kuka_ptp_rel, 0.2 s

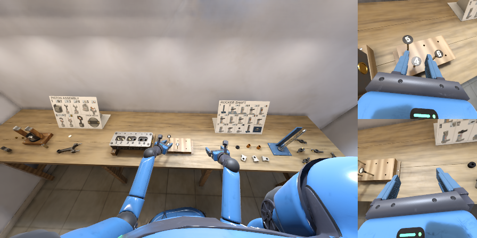R joints 22 -20 121 18 -54 157, 461 -308 168, 76 -4 -65, -5 -100 0, 94. L joints -16 4 87 25 -43 147, 581 0 115, 62 -49 -61, -62 -78 0, 43. Torso joints 801. Base. Camera 108 -12 906, 66 -10 -74, -15 -99 0

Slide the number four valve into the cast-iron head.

L: PTP_REL {A1 -0.03, A2 0.08, A3 -0.16, A4 0.03, A5 0.10, A6 -0.06}
L: GRIP(14.7)
